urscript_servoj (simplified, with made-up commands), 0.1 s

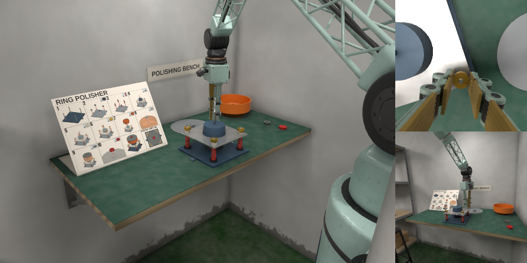R joints 23 56 81 0 43 -87, 871 -360 124, 0 0 -100, 89 -45 0, 29. Torso joints 227. Base. Camera -85 608 625, 68 -62 -39, -67 -74 1
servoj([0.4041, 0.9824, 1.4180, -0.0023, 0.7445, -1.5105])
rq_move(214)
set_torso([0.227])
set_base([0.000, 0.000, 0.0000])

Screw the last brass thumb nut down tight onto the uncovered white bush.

servoj([0.4046, 0.9826, 1.4177, -0.0004, 0.7451, -1.1628])
rq_move(226)
